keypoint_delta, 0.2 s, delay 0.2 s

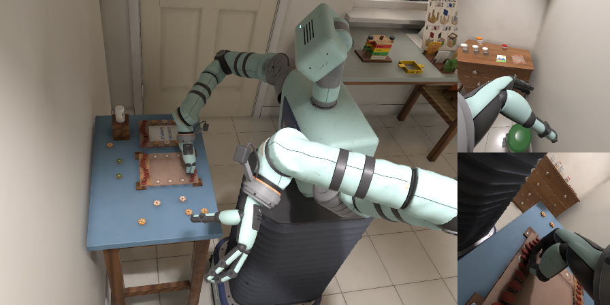R -5 1017 898, 0 100 0, 19 0 -98, 0, tips 14 35 90, 16 44 92, 5 37 58. L 32 544 320, -83 55 -12, -32 -28 91, 81, tips 13 10 103, 18 -89 104, 3 -89 105. Base. Camera 1023, 10 71 70, 99 -13 0

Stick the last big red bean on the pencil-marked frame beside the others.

R496490500500501504501501495t502506497i501494497m500500496 L500500500500500500500500500 B500500500
